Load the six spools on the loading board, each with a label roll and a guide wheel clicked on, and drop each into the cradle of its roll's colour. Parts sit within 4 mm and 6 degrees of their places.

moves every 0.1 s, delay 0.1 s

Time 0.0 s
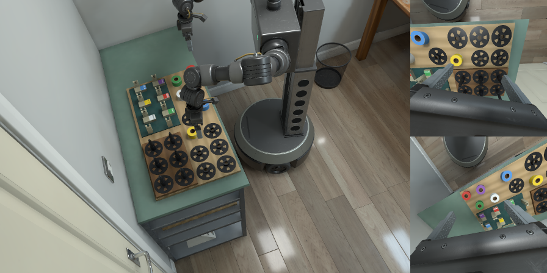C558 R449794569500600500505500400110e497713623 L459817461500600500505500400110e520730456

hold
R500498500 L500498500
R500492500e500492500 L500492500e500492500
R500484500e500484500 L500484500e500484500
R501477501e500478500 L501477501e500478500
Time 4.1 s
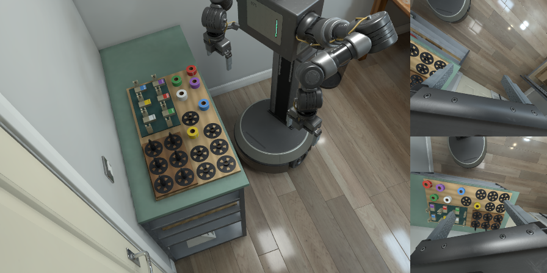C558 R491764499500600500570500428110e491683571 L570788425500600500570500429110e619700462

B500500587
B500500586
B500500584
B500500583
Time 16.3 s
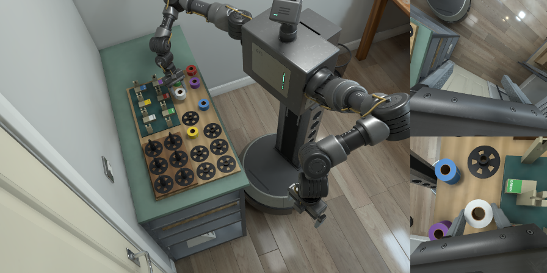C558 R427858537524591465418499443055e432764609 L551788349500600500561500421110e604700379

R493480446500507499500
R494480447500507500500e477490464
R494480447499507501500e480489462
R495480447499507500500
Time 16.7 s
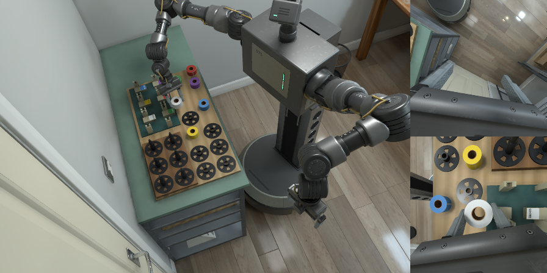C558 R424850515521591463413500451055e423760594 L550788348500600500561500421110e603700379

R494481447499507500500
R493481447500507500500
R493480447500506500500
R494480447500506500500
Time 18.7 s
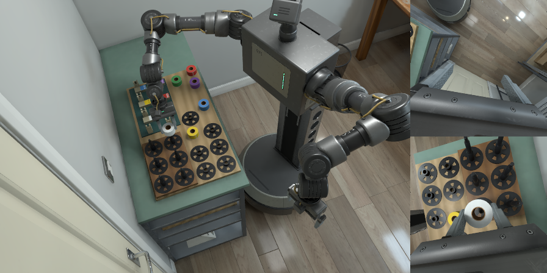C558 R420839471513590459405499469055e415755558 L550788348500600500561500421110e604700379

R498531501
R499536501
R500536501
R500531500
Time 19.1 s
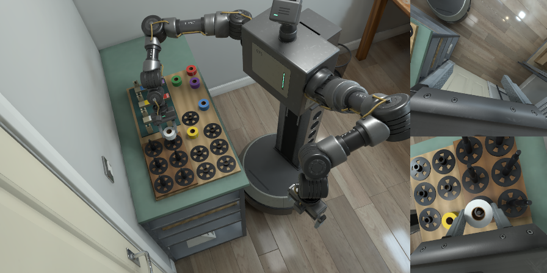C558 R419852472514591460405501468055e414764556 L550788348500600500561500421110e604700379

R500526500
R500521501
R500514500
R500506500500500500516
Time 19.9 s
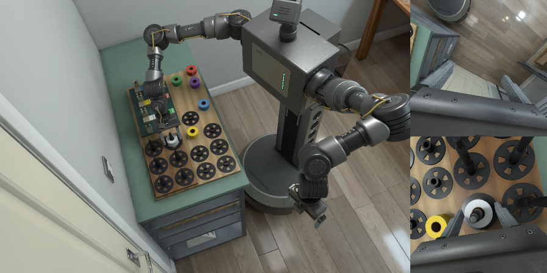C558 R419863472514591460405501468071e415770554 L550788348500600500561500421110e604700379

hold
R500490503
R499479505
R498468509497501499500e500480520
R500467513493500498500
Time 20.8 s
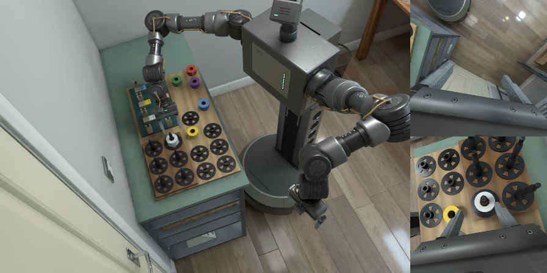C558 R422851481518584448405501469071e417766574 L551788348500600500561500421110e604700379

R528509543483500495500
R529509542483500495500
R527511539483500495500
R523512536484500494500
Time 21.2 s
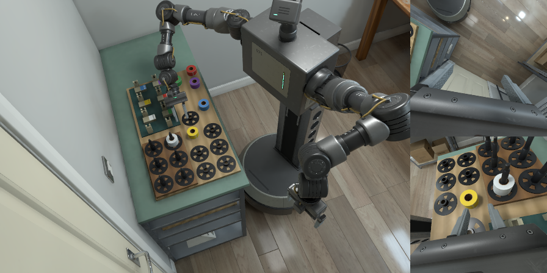C558 R433854499523567430405500469042e427773600 L550788349500600500561500421110e604700379

R514515524487500496500
R506516510491500497500
R501512501495500498500
R500507499
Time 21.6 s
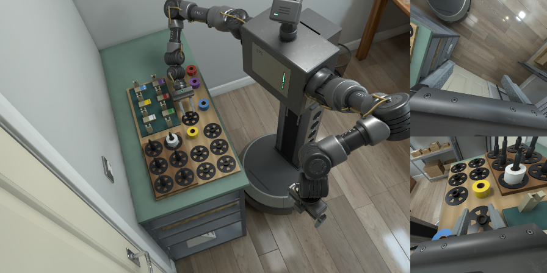C558 R440861509527551418405500469042e434778608 L551788349500600500561500421110e604700379

hold
R500500500500500500500
hold
hold
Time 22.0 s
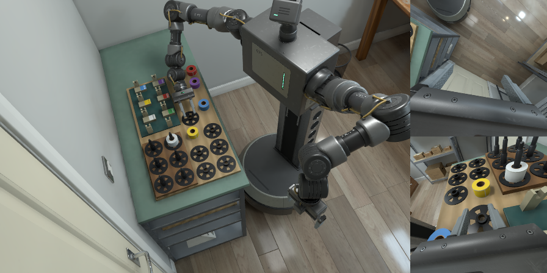C558 R440862509527550418405500469042e434779608 L551788348500600500561500421110e604700379

hold
hold
hold
R500507500
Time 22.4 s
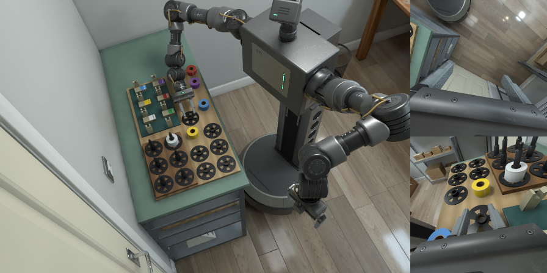C558 R440862509527550418405500469042e434779608 L550788348500600500561500421110e603700379

R500514499e495505492
R500518499
R500515499500499501500
R501510500
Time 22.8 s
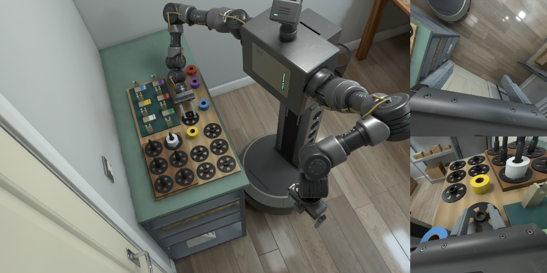C558 R439867508527550418405500469042e432782605 L550788348500600500561500421110e604700379

hold
hold
R500499501500501500473
hold
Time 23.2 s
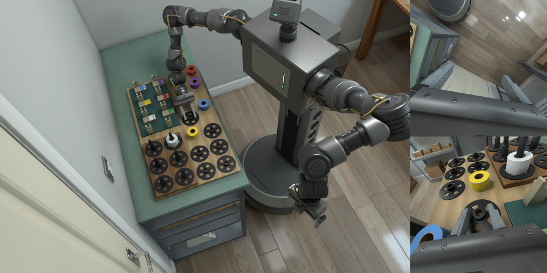C558 R440869508527550418405500468042e432782604 L551788348500600500561500421110e603700379

R500500500
hold
hold
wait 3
R500490500500501500500
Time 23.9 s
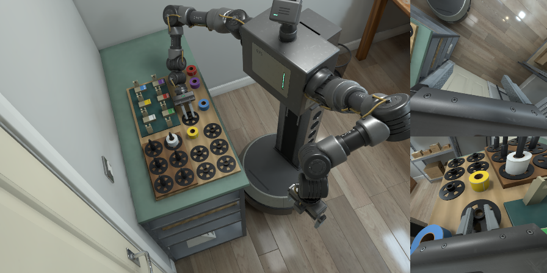C558 R440868508527550418405500469026e432782604 L550788348500600500561500421110e604700379

R498479498500504500500
R492470487500509500500
R486467475500515500500
R481465467500518500500
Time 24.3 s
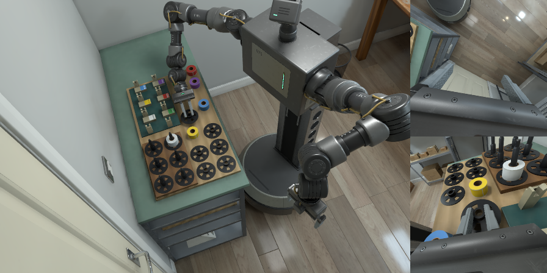C558 R438861507522550416403500475026e433779608 L550788348500600500561500421110e603700379

R478465464500519500500
R477463462500519500500
R478463463500520500500e487495482
R479463463499520500500
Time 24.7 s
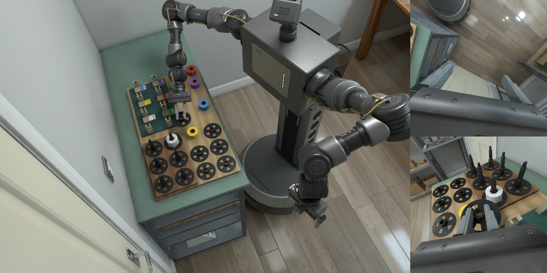C558 R430847492500551414400500500026e431777605 L550788348500600500561500421110e604700379

R479466464499519501500
R478478463500519500500
R479493464500518500500
R486508476500511500500
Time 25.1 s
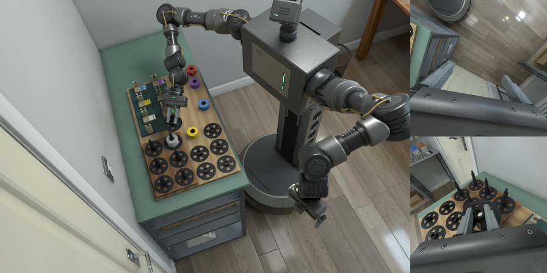C558 R422834477476550417404500527026e425776594 L551788348500600500561500421110e603700379

R494517491
R498514500500501501500
R501507502
hold
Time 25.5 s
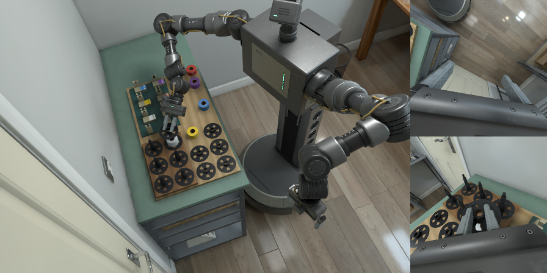C558 R418839471468550419407500537026e422781586 L550788348500600500561500421110e603700379

hold
hold
R500507500
R499513500501500499500
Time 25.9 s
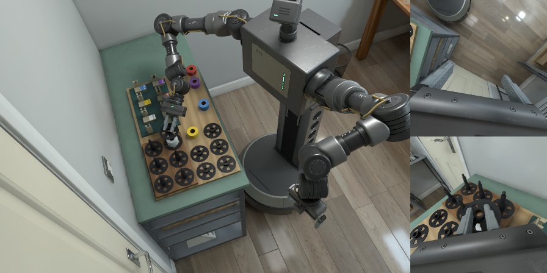C558 R418839471468550420407499537026e422782586 L550788348500600500561500421110e604700379

R500517500e499505494
R500517500
R500520500
R500522500
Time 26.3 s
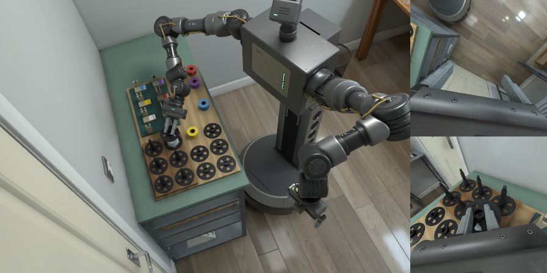C558 R418845471468551420407500537026e422784584 L550788348500600500561500421110e604700379

R500523500
R500523500501500500500
R501521500502500500500
R500519500503500499500
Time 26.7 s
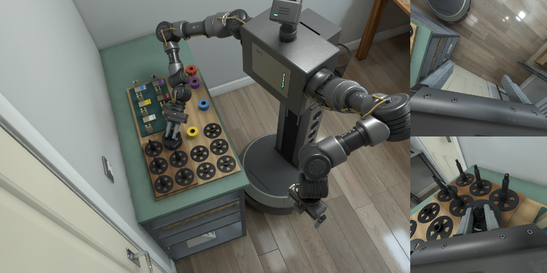C558 R418855470468551420407500537026e423790582 L550788349500600500561500421110e604700379

R500524501505500498500
R500528500506500497500
R500528501
R500526501
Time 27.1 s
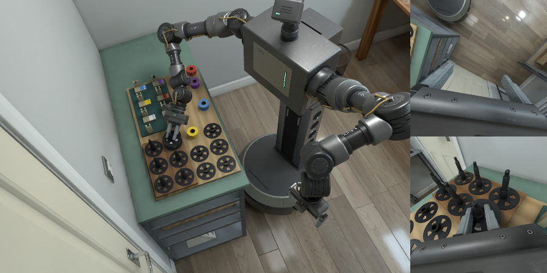C558 R418856471467551420407499538026e423791581 L552787349499600500561500421110e603700379

R500517501505499498500
R500508501503499499500
R500500501502499499500
R500493501501499500500e498492502
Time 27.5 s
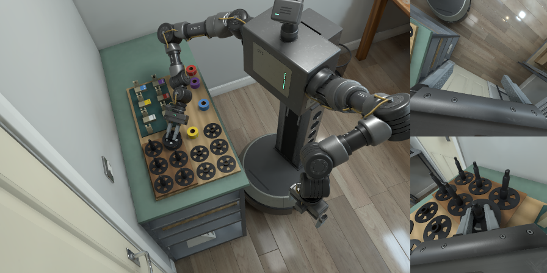C558 R418856471468550420407500537026e424791582 L551788348500600500561500421110e604701379

R500491501e497490500
R501492500
R501496501
hold
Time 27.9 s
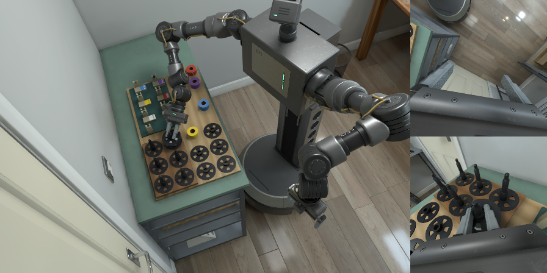C558 R418853471468551420407499537026e423789582 L551788348500600500561500421110e604700379

hold
R500500500
hold
R500496500500501499500
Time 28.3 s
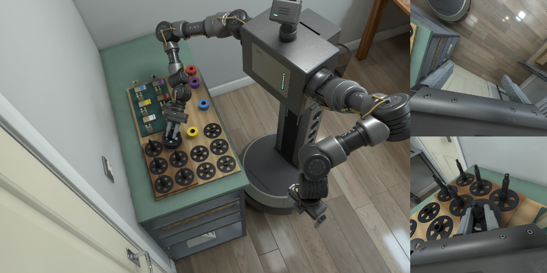C558 R418853471468551420407500537026e423789582 L550788348500600500561500421110e604700379

R499489500499503498500
R499483501498506494500
R498483502498509489500
R495486503498512486500
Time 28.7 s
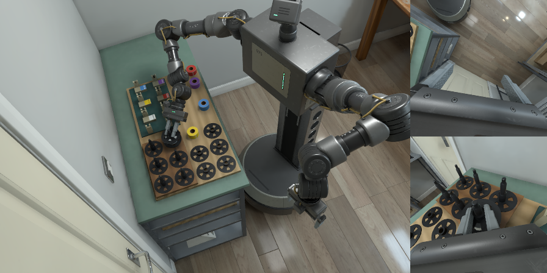C558 R418849471467552421409506542026e423787583 L550788348500600500561500421110e603700379

R491490507497514485500
R488493510497514485500
R487495512497513485500
R486495512497513485500
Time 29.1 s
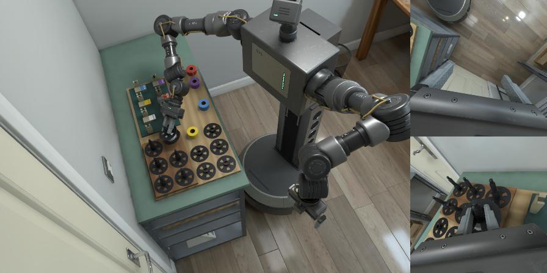C558 R414845474464556426422525557026e422782585 L550788348500600500561500421110e603700379

R486497513498514485500
R486496512498514485500
R487496512497514485500
R487495512497514484500
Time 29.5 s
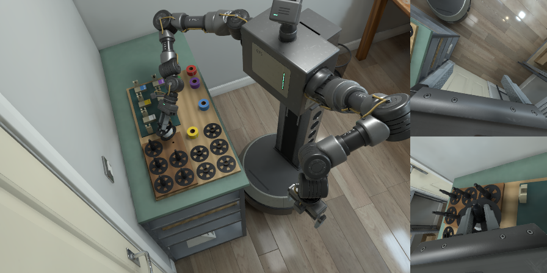C558 R407843479462562431445544571026e422777588 L550788348500600500561500421110e604700379

R487496512498514484500
R487495512498514485500
R488495512497513485500
R488495512497513485500e500487504
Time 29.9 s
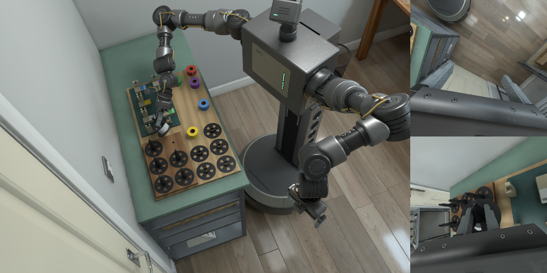C558 R402841484464568436470556577026e422773589 L550788348500600500561500421110e604700379

R488495513497514485500
R488495513498514485500
R488496513498514485500
R488495512497514485500
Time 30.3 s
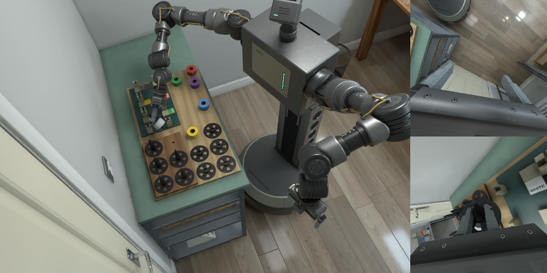C558 R397840489467573440495562578026e422769591 L550788348500600500561500421110e604700379

R489496512497514485500
R488495512497513485500
R489495512497513485500
R489496512497513485500
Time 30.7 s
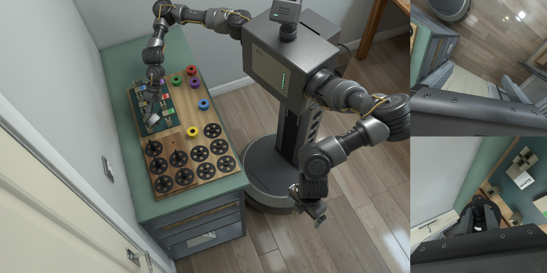C558 R393838494472577443524563574026e423767592 L550788348500600500561500421110e604700379

R489497512498514485500
R489497512498514484500
R489498512497514484500
R489500512497513485500
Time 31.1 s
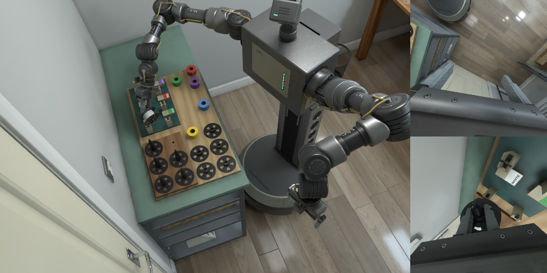C558 R388837499478581445551557565026e423766593 L550788348500600500561500421110e604700379

R489501513497514485500
R490501512497514485500
R490503512497514485500
R493507510498513485500
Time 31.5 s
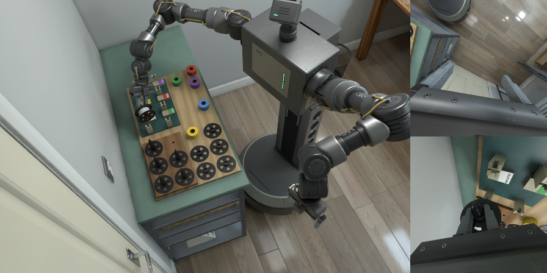C558 R383837504486583446576544548026e424766594 L550788348500600500561500421110e604700379

R496511506498513485500
R500517503498512487500
R501523501498510489500
R501525500498506493500
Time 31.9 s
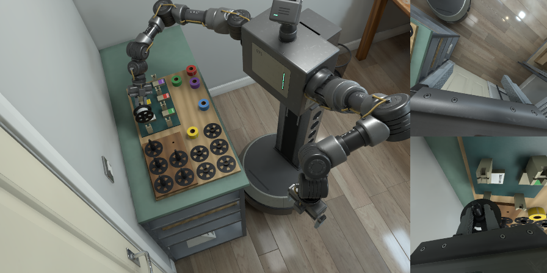C558 R382843506492583445589531534026e423768593 L550788348500600500561500421110e604700379

R500525500e497508494
R501519500
R500510500
R500503500
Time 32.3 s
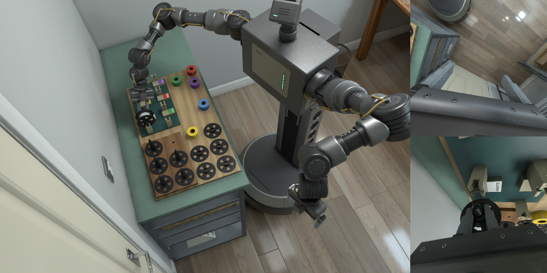C558 R382852506494583445591527531026e422772591 L550788348500600500561500421110e604701380

hold
hold
hold
R501504501500501500500
R501509502
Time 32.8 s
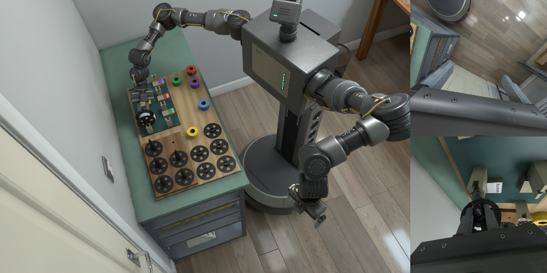C558 R382853506493583445591527530026e422772591 L550788348500600500561500421110e603701380

R501511501
R500510500
R500509500
R500509500
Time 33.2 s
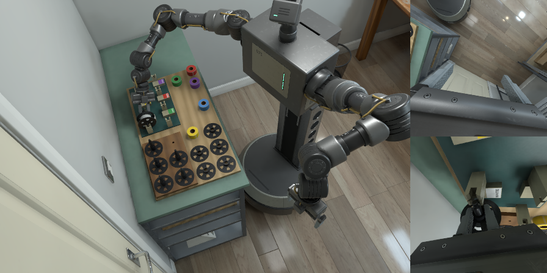C558 R383857506493583445591527530026e422774590 L550788348500600500561500421110e603701380

R500505500
hold
hold
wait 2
R500500500500500500515
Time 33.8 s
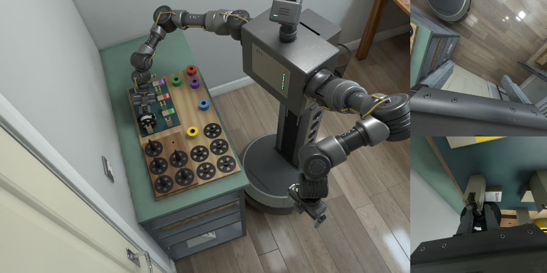C558 R383859506493583445591527530026e422775590 L550788348500600500561500421110e603701380

hold
hold
hold
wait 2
R501491506
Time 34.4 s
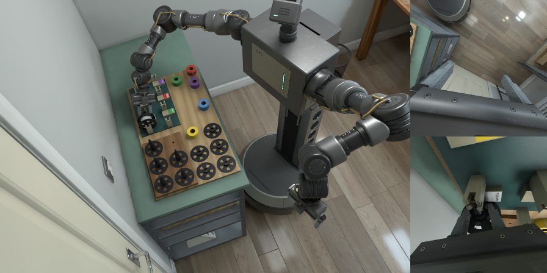C558 R382859506493583445591527530041e422775590 L550788348500600500561500421110e604701380

R502481512
R505470518502498500500
R510466518505495501500
R524468503509491502500
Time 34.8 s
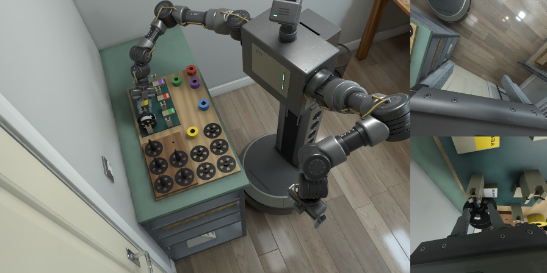C558 R384848513494585447590527533041e425769596 L550788349500600500561500421110e603701380

R538478486511488502509
R547491476513487502500
R550502474513487502513e485492468
R551509474513487502500
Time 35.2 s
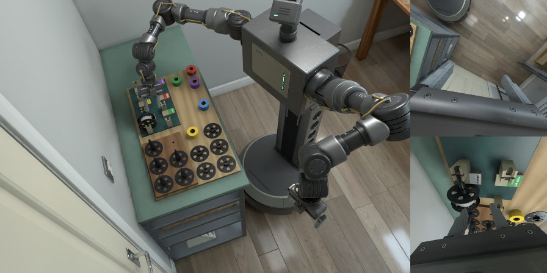C558 R402843505499592461582523552058e421765589 L551788348500600500561500421110e603700379

R549512476512488502508
R549514476512488501500
R549513476512488501505
R549512475512488502500e490500436
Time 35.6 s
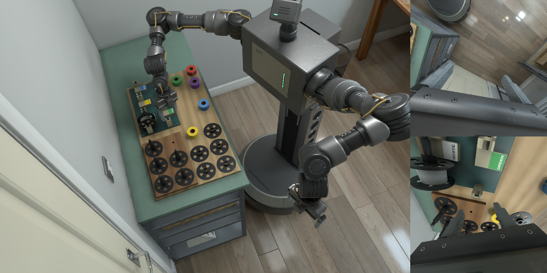C558 R422849496502597477571515569071e416766570 L550788349500600500561500421110e603700379

R549510475512488502500e493496432
R547510476511488502500e498489426
R542512481511488502500e503487430
R526514487509491501500e505490446
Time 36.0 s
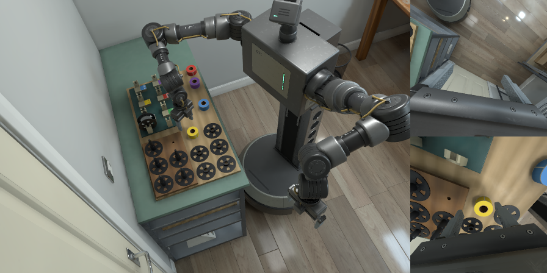C558 R441853486500600493558505581071e415762541 L550788348500600500561500421110e603700379

R511518495507494500500e505502466
R501513500503497500500e502504486
R499507501501498500500
R499502501
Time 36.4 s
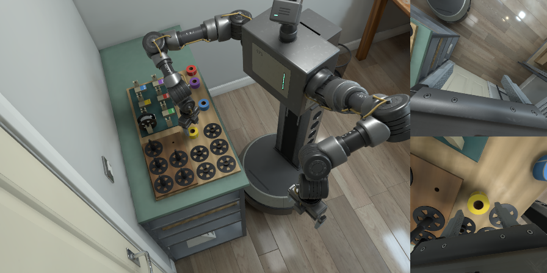C558 R443858485500600500553500585071e417762532 L550788348500600500561500421110e604700379

hold
hold
hold
R500500500
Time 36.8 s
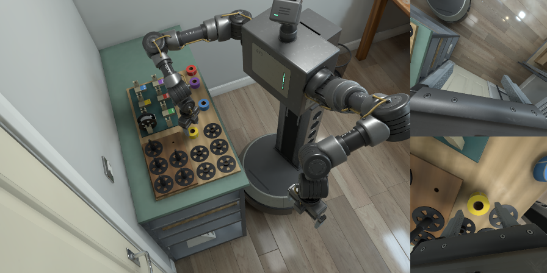C558 R443859485500600500553500585071e417763532 L551788348500600500561500421110e603700379

hold
hold
R500510500
R499521500
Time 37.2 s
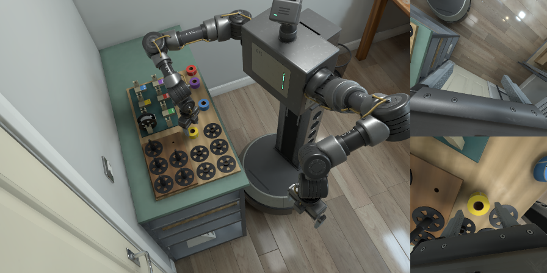C558 R443860485500600500553500585071e417764532 L551788348500600500561500421110e604700379

R499527500
R500524501
R500515501
hold
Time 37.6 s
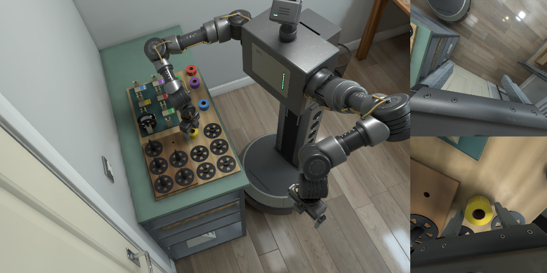C558 R443869485500600500553500585071e417771532 L550788348500600500561500421110e604700379

hold
R500499500500500501481
R500500500
hold
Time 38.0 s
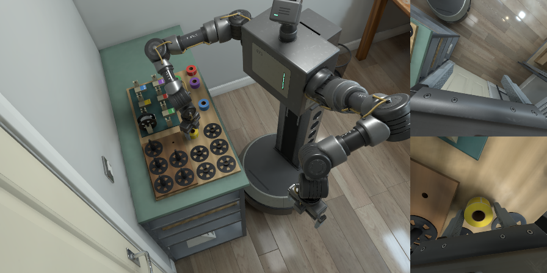C558 R443869485500600500553500585060e417771532 L551788348500600500561500421110e604700379

hold
hold
R500500500500500500496
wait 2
R500490500500498500500
R499479498500496500500
R495471489500490500500
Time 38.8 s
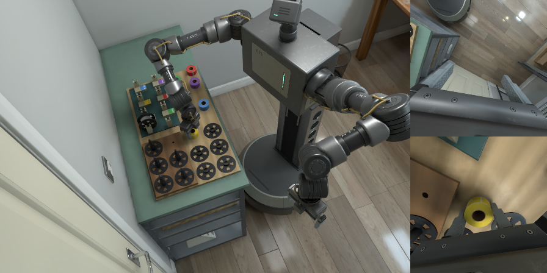C558 R443867485499600500551500586055e417768532 L550788348500600500561500421110e603700379

R490468478500485500500
R486468469500482500500
R484468465500481500500e507471478
R483469464500481500500
